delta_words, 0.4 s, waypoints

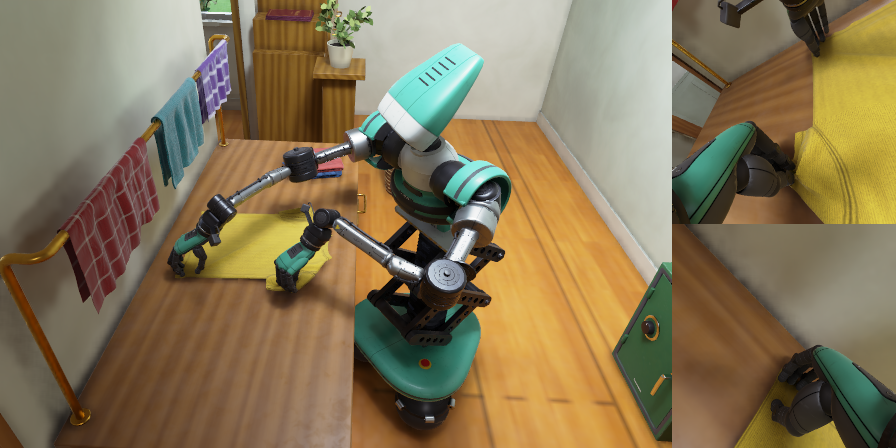R -389 921 1023, -1 100 0, -99 -1 -16, 29, tips 16 32 122, 21 73 125, 4 78 124, -12 76 122, -28 78 109. L -106 907 964, 1 100 0, 90 0 44, 0, tips 13 -39 125, 21 -51 126, 3 -50 125, -12 -47 121, -28 -49 109. Base. Camera 1737, 1 59 81, 100 -2 0

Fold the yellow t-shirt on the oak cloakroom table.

R left 2 tipaway 0 close 8t500502501i500495500m500495500r500494500l500494500 L right 0t506466484i498520491m501509495r500500500l500500500 B500500500
